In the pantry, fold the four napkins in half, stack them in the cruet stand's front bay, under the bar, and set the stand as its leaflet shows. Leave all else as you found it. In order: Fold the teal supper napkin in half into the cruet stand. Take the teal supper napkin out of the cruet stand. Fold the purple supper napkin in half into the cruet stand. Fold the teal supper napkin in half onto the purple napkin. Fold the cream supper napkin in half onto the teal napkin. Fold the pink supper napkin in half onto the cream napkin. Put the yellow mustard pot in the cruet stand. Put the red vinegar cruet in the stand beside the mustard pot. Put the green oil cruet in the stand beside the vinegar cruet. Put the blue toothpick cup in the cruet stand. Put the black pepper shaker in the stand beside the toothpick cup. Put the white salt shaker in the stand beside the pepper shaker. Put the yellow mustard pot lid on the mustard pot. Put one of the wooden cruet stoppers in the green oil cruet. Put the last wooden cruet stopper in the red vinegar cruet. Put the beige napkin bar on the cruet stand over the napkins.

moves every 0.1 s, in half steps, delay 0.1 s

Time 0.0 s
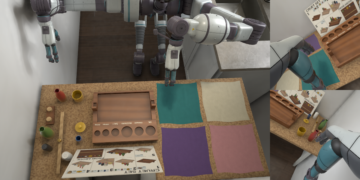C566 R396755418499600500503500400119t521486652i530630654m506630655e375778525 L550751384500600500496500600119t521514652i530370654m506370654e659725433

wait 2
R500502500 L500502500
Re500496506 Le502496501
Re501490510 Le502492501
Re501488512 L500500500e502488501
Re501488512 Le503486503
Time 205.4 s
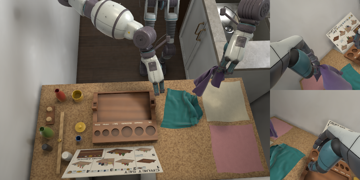C566 R536738358521598492511490401050t521523653i529593655m506593655e426688456 L598698358495598481526520594000t522457653i531440654m506442653e698670462

hold
hold
hold
hold
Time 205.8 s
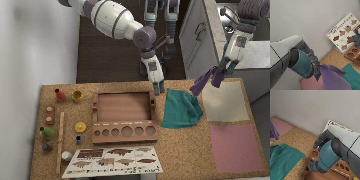C566 R536738358521598492511490401050t521523653i529593655m506593655e426688456 L598698358495598481526520594000t522457653i531440654m506442653e698670462

hold
hold
hold
hold
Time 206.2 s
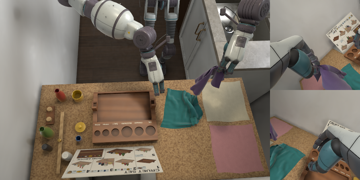C566 R536738358521598492511490401050t521523653i529593655m506593655e426688456 L598698358495598481526520594000t522457653i531440654m506442653e698670462

hold
hold
hold
hold
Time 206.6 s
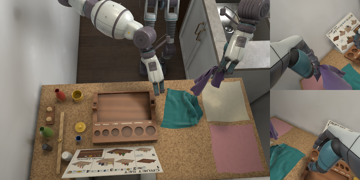C566 R536738358521598492511490401050t521523653i529593655m506593655e426688456 L598698358495598481526520594000t522457653i531440654m506442653e698670462

hold
hold
hold
hold
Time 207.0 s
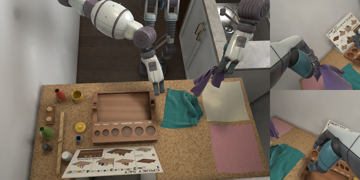C566 R536738358521598492511490401050t521523653i529593655m506593655e426688456 L598698358495598481526520594000t522457653i531440654m506442653e698670462

hold
hold
hold
hold
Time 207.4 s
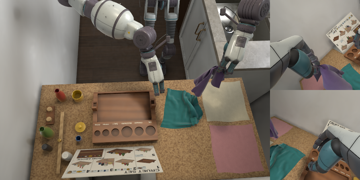C566 R536738358521598492511490401050t521523653i529593655m506593655e426688456 L598698358495598481526520594000t522457653i531440654m506442653e698670462

hold
hold
hold
hold
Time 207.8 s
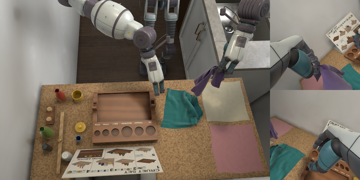C566 R536738358521598492511490401050t521523653i529593655m506593655e426688456 L598698358495598481526520594000t522457653i531440654m506442653e698670462

hold
hold
hold
hold
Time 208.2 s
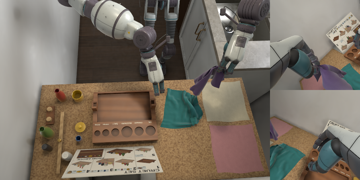C566 R536738358521598492511490401050t521523653i529593655m506593655e426688456 L598698358495598481526520594000t522457653i531440654m506442653e698670462

hold
hold
hold
hold
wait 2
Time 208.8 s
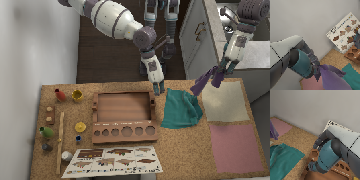C566 R536738358521598492511490401050t521523653i529593655m506593655e426688456 L598698358495598481526520594000t522457653i531440654m506442653e698670462

hold
hold
hold
hold
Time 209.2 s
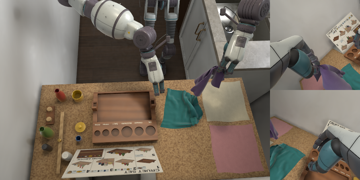C566 R536738358521598492511490401050t521523653i529593655m506593655e426688456 L598698358495598481526520594000t522457653i531440654m506442653e698670462

hold
hold
hold
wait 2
L500492500
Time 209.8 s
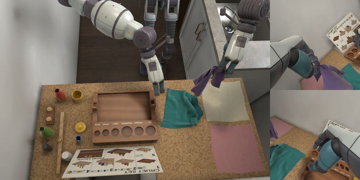C566 R536738358521598492511490401050t521523653i529593655m506593655e426688456 L598698358495598481526520594000t522457653i531440654m506442653e698670462

L500482498e498508492
L500466498e497512488
L499454496e491502488
L499436496e484484494
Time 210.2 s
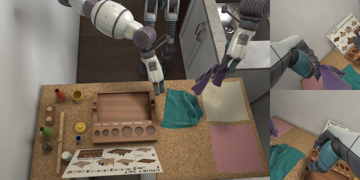C566 R536738358521598492511490401050t521523653i529593655m506593655e426688456 L598692358495598481526520595000t522457653i531440654m506442653e697671461

L499422496e479472497
L499416496e476476494
L499418494e475490484
L500432494e478492485
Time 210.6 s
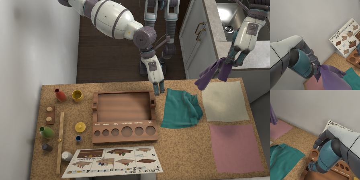C566 R536738358521598492511490401050t521523653i529593655m506593655e426688456 L598675357495598481526520594000t522457653i531440654m506442653e692667459

L500446494
L501462496
L500472500
L500486500
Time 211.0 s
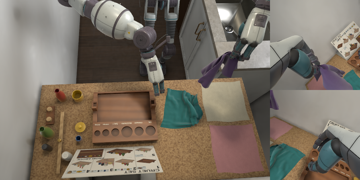C566 R536738358521598492511490401050t521523653i529593655m506593655e426688456 L598666356495598481526519595000t522457653i531440654m506442653e689664457

L500496500
hold
hold
hold
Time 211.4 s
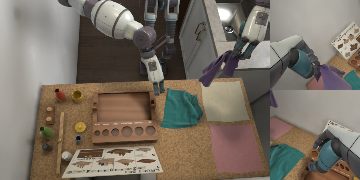C566 R536738358521598492511490401050t521523653i529593655m506593655e426688456 L598665356495598481526520595000t522457653i531440654m506442653e689664457

hold
hold
hold
hold
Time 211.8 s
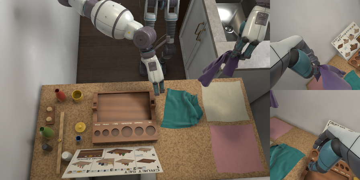C566 R536738358521598492511490401050t521523653i529593655m506593655e426688456 L598665356495598481526520595000t522457653i531440654m506442653e689664458

hold
hold
hold
hold
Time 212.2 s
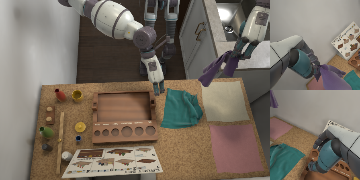C566 R536738358521598492511490401050t521523653i529593655m506593655e426688456 L598665356495598481526520595000t522457653i531440654m506442653e689664458

hold
hold
hold
hold
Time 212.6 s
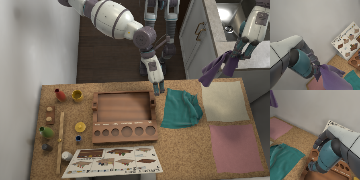C566 R536738358521598492511490401050t521523653i529593655m506593655e426688456 L598665356495598481526520595000t522457653i531440654m506442653e689664458

hold
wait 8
R491498504499500496500t500502500i500499500
R480498511500502492500t500506499i500496499m500498499
R463496518501504487500t500503500i500498500m500498500
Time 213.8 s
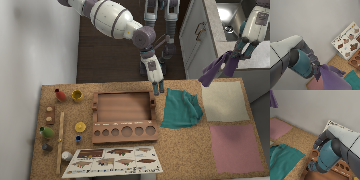C566 R534738359523597492510490401047t522525653i529592655m506593654e424689459 L598666356495598481526520595000t522457653i531440654m506442653e689664457

R449494525501504481500t500502500i500498500m500499500
R430492534501506473500t500506499i500496499m500498499
R420492541500506467500t499500500i500499500m500499500e425560593
R417490546501506463500t500498500
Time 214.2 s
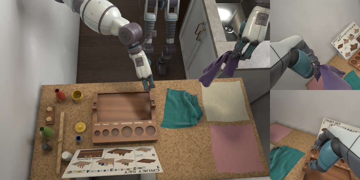C566 R522736365539591491504489401040t522529653i529588654m506591654e411698473 L598666356495598481526520595000t522457653i531440654m506442653e689664457

R420492543501508463500
R425494540501508463500
R432496540501506465500
R435496537501506465500
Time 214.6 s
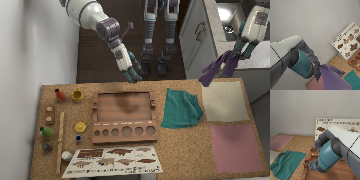C566 R507734374561578489496489401044t522526653i529590655m506591654e400709495 L598665356495598481526520595000t522457653i531440654m506442653e689664458

R441496536501506463500
R445498535501508463500
R449500534501508463500
R454500530499506463500
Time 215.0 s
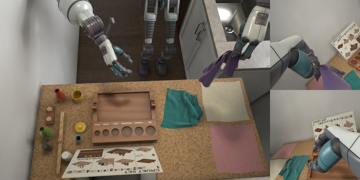C566 R496732381579559485488491401044t522526653i529590655m506591654e395718513 L598665356495598481526520595000t522457653i531440654m506442653e689664458

R460500529499506463500
R464500528499506463500
R470502526499506463500
R472504521499506463500
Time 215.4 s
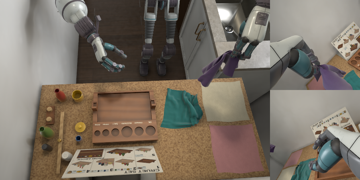C566 R489731387591537481481494402044t522526653i529590655m506591654e393724527 L598665356495598481526520595000t522457653i531440654m506442653e689664458

R478504518499504463500
R483504515497504466500e500518531
R488504511498504469500
R492506508500504475500
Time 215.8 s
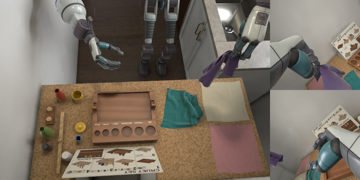C566 R485732390596514477477498403044t522526653i529590655m506591654e393728534 L598665356495598481526520595000t522457653i531440654m506442653e689664458

R495502505499502482500
R500502502499502486500
R504502499497500488500
R504502499497500488500
